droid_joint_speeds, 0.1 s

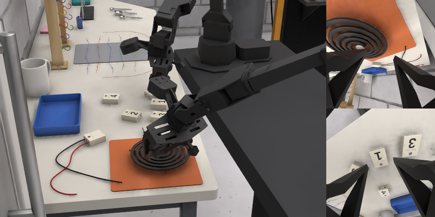R joints 51 15 101 -5 62 72, 334 -160 55, 9 -2 -100, 33 95 1, 50. L joints 42 11 113 11 20 -30, 410 138 62, 39 -44 -81, 86 50 15, 52. Camera 586 959 639, -20 -85 -49, -97 23 0

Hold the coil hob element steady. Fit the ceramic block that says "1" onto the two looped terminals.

[0.00, 0.04, 0.03, -0.01, -0.08, 0.00, 0.24, 0.00, 0.01, 0.00, 0.00, -0.01, 0.00, 0.21]
